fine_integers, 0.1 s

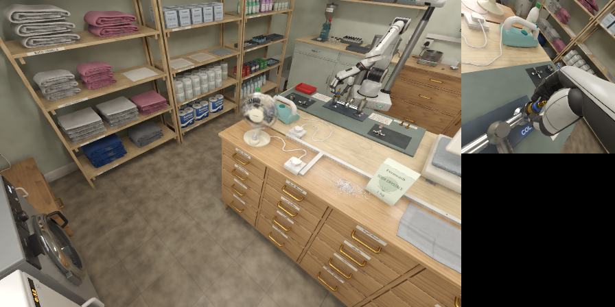R 511 -269 985, 2 1 -100, 22 -97 0, 30, tips 21 40 175, 34 92 178, 8 91 178, -14 61 79, -32 60 72. Base. Camera 2167 -426 1662, -69 -29 -66, -40 91 2
51099,-26904,98511,-31176,-3550,-320,2987,2120,4028,17545,3406,9194,17758,849,9097,17770,-1450,6093,7944,-3204,5976,7224,0,0,0

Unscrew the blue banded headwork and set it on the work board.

51222,-26917,98454,-31264,3013,-45,2932,2112,4039,17546,3394,9146,17747,844,9021,17680,-1472,6102,7938,-3224,5973,7227,-5,-4,0
